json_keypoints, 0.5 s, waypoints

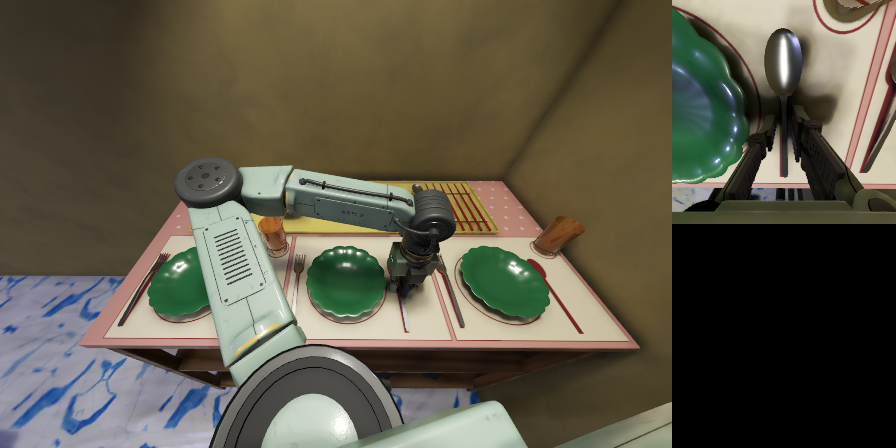R 453 -239 20, -1 0 -100, -24 -97 0, 20. Base. Head -14 47. Camera 233 -19 534, 66 -16 -73, -24 -97 0
{"arm": {"points": [453.4, -239.1, 139.7, 457.5, -219.8, 19.7, 447.9, -258.3, 19.7]}, "base": [0.0, 0.0, 0.000], "head": [-0.245, 0.821]}

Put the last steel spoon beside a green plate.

{"arm": {"points": [461.0, -245.4, 226.5, 465.1, -226.0, 106.5, 455.5, -264.6, 106.5]}, "base": [0.1, 0.0, 0.000], "head": [-0.246, 0.821]}
